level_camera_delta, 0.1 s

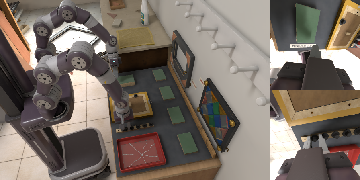R -98 881 600, -1 100 0, 98 1 17, 27. L -163 814 949, 5 95 -32, 17 -33 -93, 0. Base. Camera 923, -4 71 71, 100 5 0

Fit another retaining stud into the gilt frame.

R500499500500500500500 L500500500 B500500500
